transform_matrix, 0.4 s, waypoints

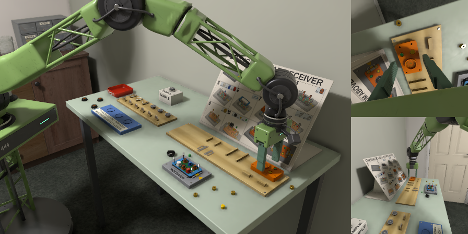R 1076 70 862, 0 0 -100, -52 -85 0, 63. Camera 1069 -729 1410, -30 84 -46, 94 33 -1
matrix: 0.852 -0.524 0.001 1.076 -0.524 -0.852 -0.004 0.070 0.003 0.003 -1.000 0.862; gripper: 0.063

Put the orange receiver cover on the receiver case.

matrix: 0.852 -0.524 -0.001 1.076 -0.524 -0.852 -0.004 0.070 0.001 0.004 -1.000 0.840
